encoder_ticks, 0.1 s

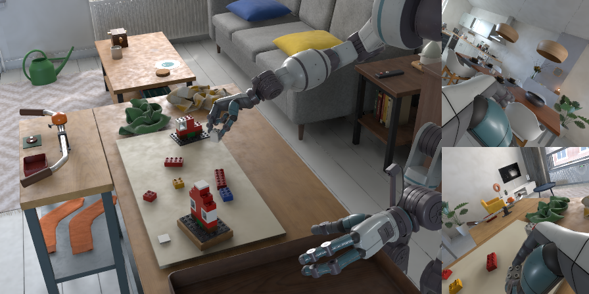R joints -37 36 36 118 18 -31 103, 395 -656 101, 75 24 -62, 28 -96 -4, 14, tips 21 33 153, 23 79 155, 9 55 79. L joints 28 25 -17 114 12 -41 83, 762 120 287, 57 -72 -39, -82 -53 -22, 119, tips 21 14 152, 30 -130 154, 6 -130 154. Torso joints 545. Base. Camera 1413 649 1030, -53 -67 -52, -77 64 -4
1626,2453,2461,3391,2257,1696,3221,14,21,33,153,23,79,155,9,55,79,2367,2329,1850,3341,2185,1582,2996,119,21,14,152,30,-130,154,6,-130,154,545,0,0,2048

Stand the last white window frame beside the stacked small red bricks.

1684,2397,2483,3393,2194,1604,3254,0,22,45,150,25,68,152,9,54,79,2365,2329,1850,3340,2184,1583,2996,119,21,13,152,30,-130,154,6,-130,154,546,0,0,2048
